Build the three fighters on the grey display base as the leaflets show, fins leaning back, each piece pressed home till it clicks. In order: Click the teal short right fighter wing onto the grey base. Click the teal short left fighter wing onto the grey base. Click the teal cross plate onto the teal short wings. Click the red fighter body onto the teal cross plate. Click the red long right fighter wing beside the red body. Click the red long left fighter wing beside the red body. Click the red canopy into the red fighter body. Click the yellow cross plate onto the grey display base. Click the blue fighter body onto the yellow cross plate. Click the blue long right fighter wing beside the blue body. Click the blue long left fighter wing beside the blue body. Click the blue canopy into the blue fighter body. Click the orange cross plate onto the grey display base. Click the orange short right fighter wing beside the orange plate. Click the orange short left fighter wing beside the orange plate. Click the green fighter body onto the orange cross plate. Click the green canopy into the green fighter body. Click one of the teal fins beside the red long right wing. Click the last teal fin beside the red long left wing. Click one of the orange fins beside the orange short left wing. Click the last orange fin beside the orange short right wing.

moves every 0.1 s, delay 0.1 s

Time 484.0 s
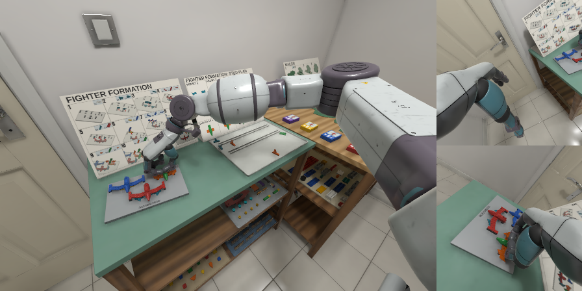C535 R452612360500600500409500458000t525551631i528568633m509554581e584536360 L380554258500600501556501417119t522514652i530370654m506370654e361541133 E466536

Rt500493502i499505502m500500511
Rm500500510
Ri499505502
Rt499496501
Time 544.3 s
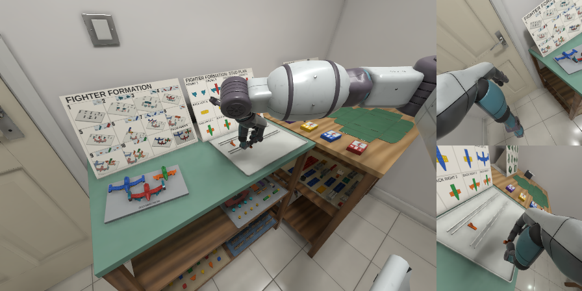C535 R530597380499600500580501561000t524546633i528569636m509555578e623530343 L380554258500600500556500417119t522514652i530370654m506370654e361540133 E466536

R446500485499508501500e441477525
R447500484499508501500e440476521
R448499484499508501500e438472516
R447500484499507500500e438479514
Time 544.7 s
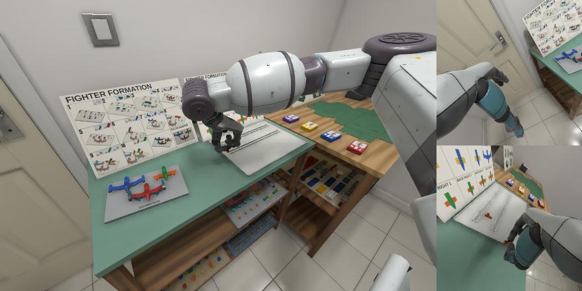C535 R508597373498600499586502550000t524546633i528569636m509555578e598521354 L380554258500600500556500417119t522514652i530370654m506370654e361540133 E466536

R447499485499507500500e439476509
R447501484499507501500e438478505
R447500484500507501500e441485503
R447501484500506501500e442487500
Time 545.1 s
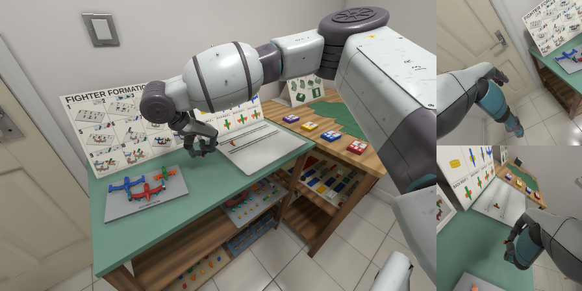C535 R486597366498600499591502541000t524546633i528569636m509555578e572512358 L380554258500600500556500417119t522514652i530370654m506370654e361540133 E466536

R451506485499505501500e442486496
R455511487499504501500e448494496
R465517490500503501500e460504498
R477522493500502501500e471508499
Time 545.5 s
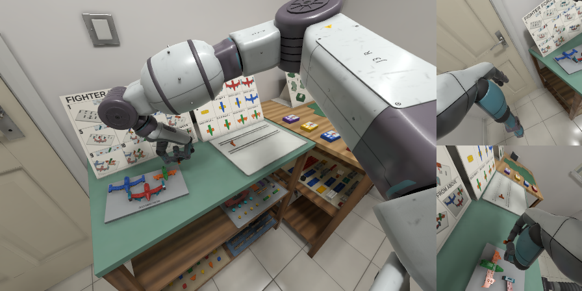C535 R466601361498600499594503534000t524546633i528569636m509555578e548507357 L380554258500600500556500417119t522514652i530370654m506370654e361540133 E466536

R489521497e482502498
R496516499e489496497
R500509500e494494497
hold
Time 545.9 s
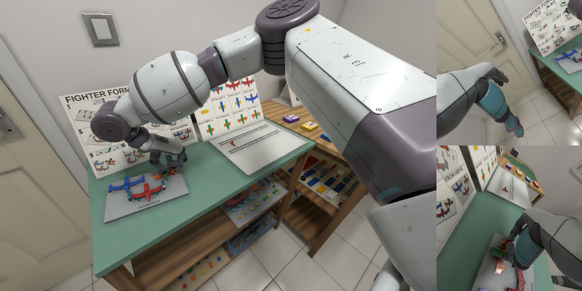C535 R461609359497600499594503533000t524546633i528569636m509555578e538508356 L380554258500600500556500417119t522514652i530370654m506370654e361540133 E466536

hold
hold
hold
hold
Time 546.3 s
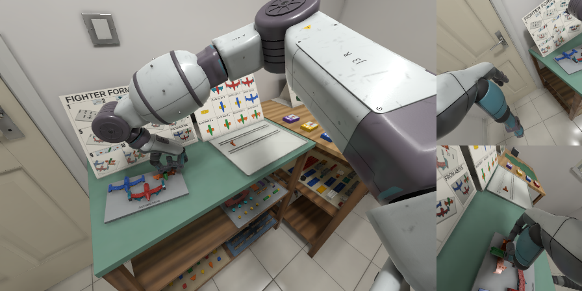C535 R461609359497600499594503533000t524546633i528569636m509555578e538507356 L380554258500600500556500417119t522514652i530370654m506370654e361540133 E466536

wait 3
R497505494500501499500e474465482
R499505497502504498500e452431460
R501498502504504499500e462442464
R502498504
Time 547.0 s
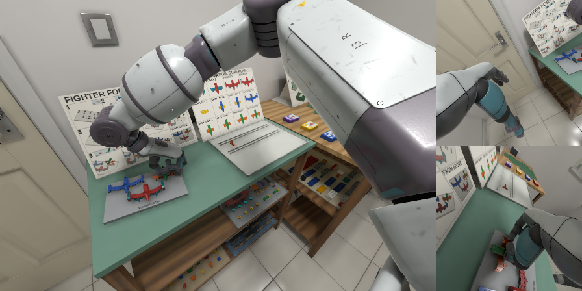C536 R460611358498600500595502531000t524546633i528569636m509555578e528494348 L380554258500600500556500417119t522514652i530370654m506370654e361540132 E466536

R503503503500501500500e502505503
R502505503e503510506
R499504501e502507504
hold
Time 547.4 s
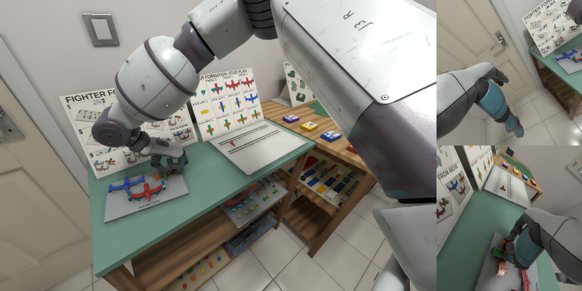C536 R461611359498600502596501529000t524546633i528569636m509555578e525490346 L380554258500600500556500417119t522514652i530370654m506370654e361540132 E466536

hold
R500501501
hold
R501501500
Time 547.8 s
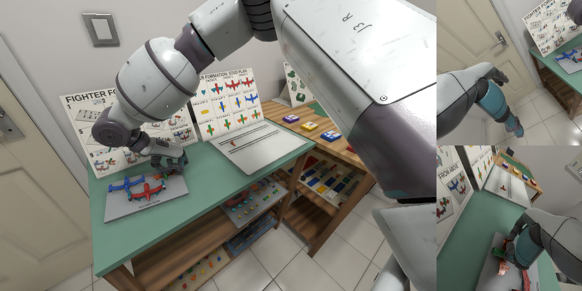C535 R461611359498600502596501529000t524546633i528569636m509555578e526491346 L380554258500600501556501417119t522514652i530370654m506370654e361540133 E466536

R501501499
R500501498
R500501499
hold
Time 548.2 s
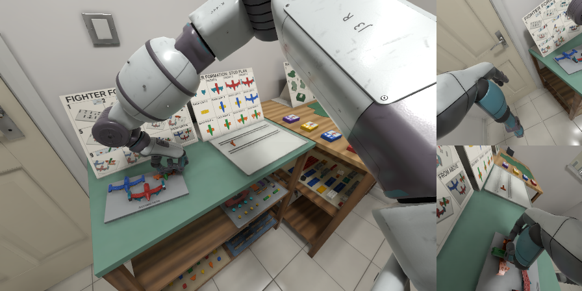C535 R462611359498600502596501529000t524546633i528569636m509555578e526491346 L380554258500600500556500417119t522514652i530370654m506370654e361540133 E466536

R500501500
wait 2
R500503500t501505499i501494496
R500504500t501506498i501493495e496500499
R500505500e495499498
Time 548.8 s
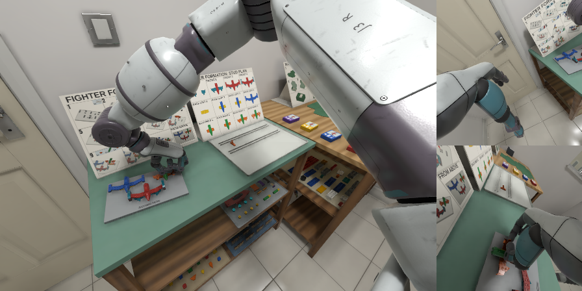C535 R461611359498600502596501529000t524546633i528569636m509555578e526491346 L380554258500600500556501417119t522514652i530370654m506370654e361540133 E466536

R500507500i501493496e495501499
R500508500e496502500
R500509500e496503500
hold
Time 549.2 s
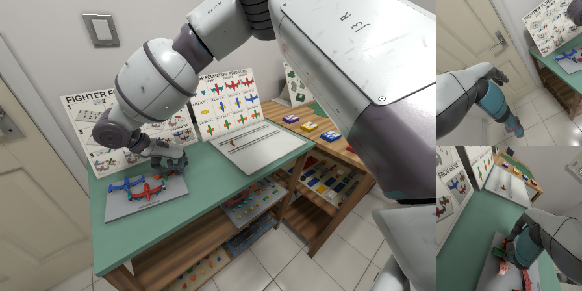C535 R461612360498600502596501529000t524546633i527569635m509555578e525490346 L380554258500600501556501417119t522514652i530370654m506370654e361540133 E466536

hold
hold
hold
R500505500
R500501500t501505498i501495498e502504503
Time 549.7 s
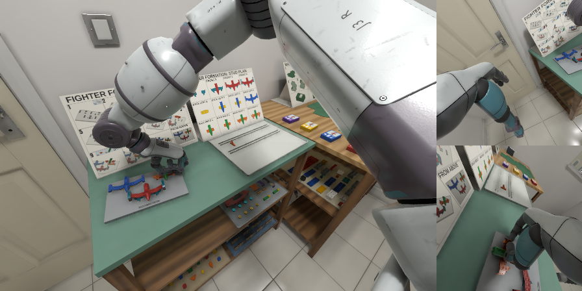C535 R461612360498600502596502529000t524546632i527569635m509555578e525490346 L380554258500600501556501417119t522514652i530370654m506370654e361540133 E466536

Rt500502499i500498499e502504503
R500501500t500499500i500500499
Ri500501500
Rt500498500i500502500
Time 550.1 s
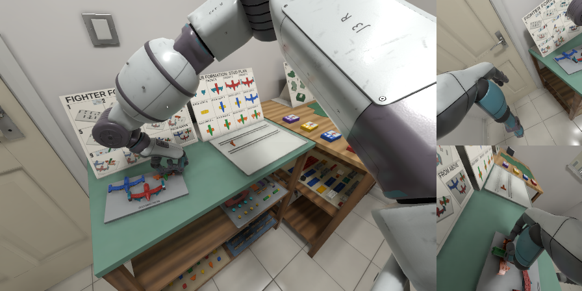C535 R461612359498600502596501529000t524546632i527569635m509555578e525491346 L380554258500600500556500417119t522514652i530370654m506370654e361540133 E466536

hold
Rt500497500i500503500
Rt500496501
hold
Rt500497501
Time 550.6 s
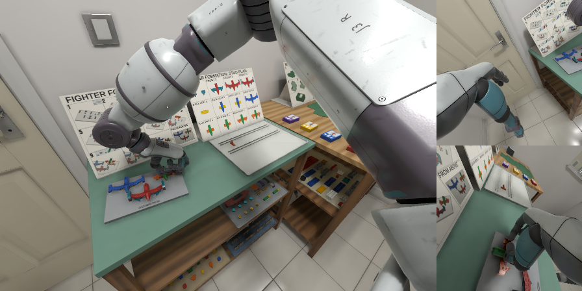C535 R461612359498600502596501529000t524544632i527572635m509555578e525491346 L380554258500600500556501417119t522514652i530370654m506370654e361540133 E466536

R499500500t500497501
R500497500
R500494500e505501502
R500491500t500499500m500499502e507502503
R500489500t500501500i499501500m500499507e507502503
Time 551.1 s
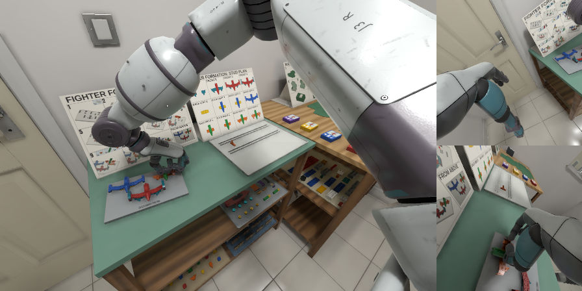C535 R461610359498600502596501529003t524541633i527573635m509555578e526490346 L380554258500600500556500417119t522514652i530370654m506370654e361540133 E466536

R500485500t500502500m500498509e510502504
R501482501m500499509e515504506
R507480506500499500500m500500508e524509510
R516479513500498500500t500501500i500499500m499501506e532505509
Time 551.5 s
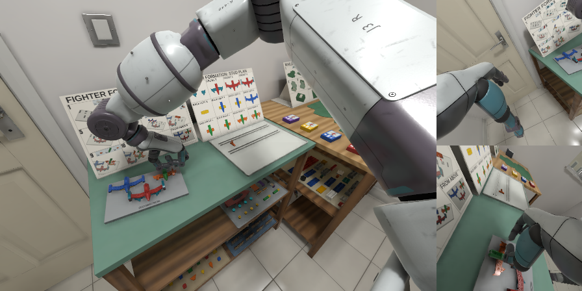C535 R461604359498600502596501529001t524542633i527574635m509553587e531492348 L380554258500600500556501417119t522514652i530370654m506370654e361540133 E466536

R528483521500496500500e542509511
R536489527499495500500t500503499i500496499m500501499e549513512
R541496532499494499500t499500500i500499500m500500501e551513510
R543499533500493499500t500502499i500498499m500500499e553518509
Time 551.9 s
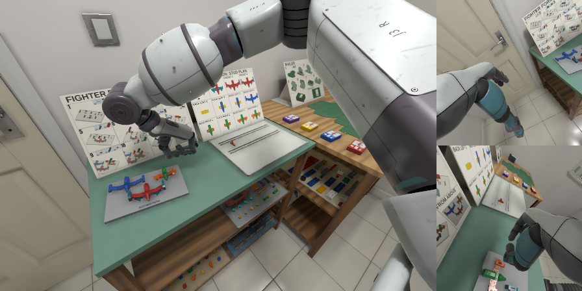C535 R472597367498600501594501534000t524543633i527572635m508554592e548495353 L380554258500600501556501417119t522514652i530370654m506370654e361540133 E466536

R543500533500492499500t500500501i500501501m500500501e554520507
R543501533500492499500m500500501e554520504
R543501533500492500500e552521501
R543501533500492500500i500501500e551520498
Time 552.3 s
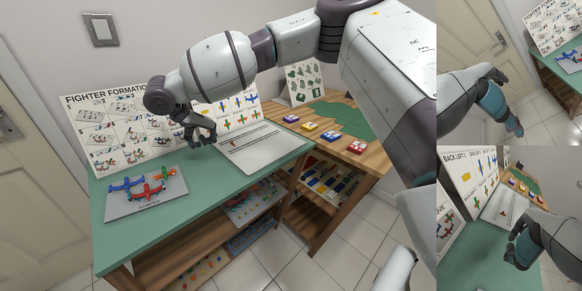C535 R489597381499600500590501544000t524544633i527572636m508554592e570503355 L380554258500600501556501417119t522514652i530370654m506370654e361540132 E466536

R543500533500492499500e551522496
R543501533501492499500e547521494
R541505531501493499500e541519493
R537509529501494500500e538523493
